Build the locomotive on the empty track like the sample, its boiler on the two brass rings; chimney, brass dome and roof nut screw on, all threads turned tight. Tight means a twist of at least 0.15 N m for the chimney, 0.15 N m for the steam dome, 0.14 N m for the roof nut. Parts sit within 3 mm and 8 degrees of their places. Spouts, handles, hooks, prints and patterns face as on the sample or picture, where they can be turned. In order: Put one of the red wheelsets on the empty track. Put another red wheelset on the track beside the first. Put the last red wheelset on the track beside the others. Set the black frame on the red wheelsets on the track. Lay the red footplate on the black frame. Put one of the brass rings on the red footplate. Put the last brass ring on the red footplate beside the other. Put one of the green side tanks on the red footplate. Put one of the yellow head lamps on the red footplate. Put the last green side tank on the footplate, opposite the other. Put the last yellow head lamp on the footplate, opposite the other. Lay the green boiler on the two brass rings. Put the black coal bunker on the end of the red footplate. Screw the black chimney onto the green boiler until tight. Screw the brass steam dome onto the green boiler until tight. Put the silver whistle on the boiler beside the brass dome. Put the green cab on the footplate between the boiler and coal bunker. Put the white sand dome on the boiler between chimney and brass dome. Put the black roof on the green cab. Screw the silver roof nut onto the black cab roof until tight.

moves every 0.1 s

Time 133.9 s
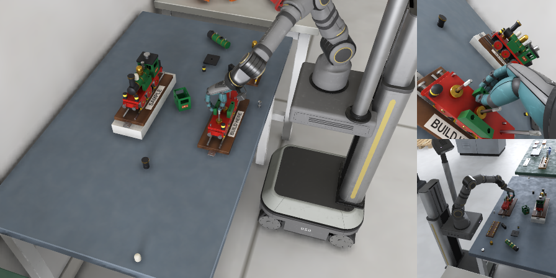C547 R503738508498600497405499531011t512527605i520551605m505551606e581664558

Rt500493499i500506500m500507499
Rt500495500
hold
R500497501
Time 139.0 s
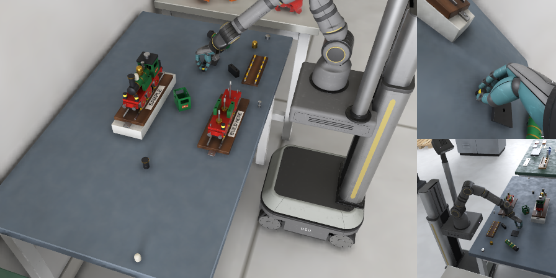C547 R493757587500600500417500555006t513531604i520551605m505550605e580664577

Rt501509498
R500498500
R500490498t500508498
R501481493500501500500
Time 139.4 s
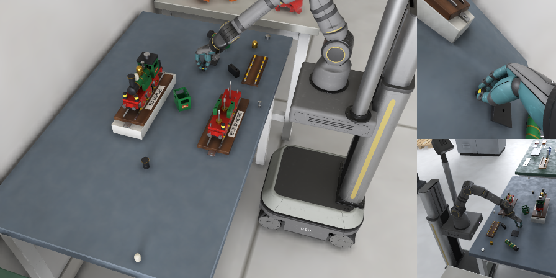C547 R493757587500600500417500555006t513531605i520550606m506550605e580664577

R502475476500502500500
R503475458500503500500
R504477442500504500500
R504478435500505500500
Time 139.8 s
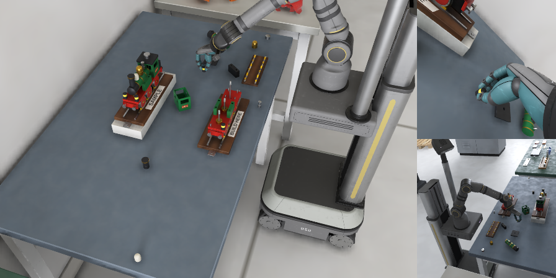C547 R494748574500600500419500558006t513531605i520550605m506550605e584662573

R505478432500506500500
R505478431500506499500
R505478431500507499500
R505479431500507500500
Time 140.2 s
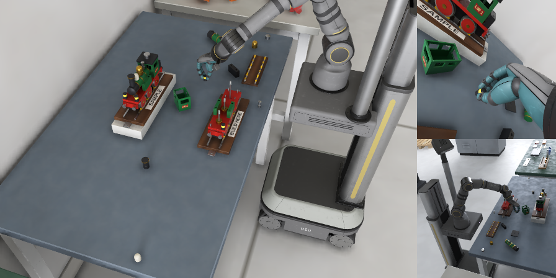C547 R495741552500600500423500564006t513531605i520550605m506550605e583662567

R505479431500507500500
R505479431500506500500t500509497i500496498
R505479431500506500500t501510496i499495498m499494497
R505479431500506500500t501511496
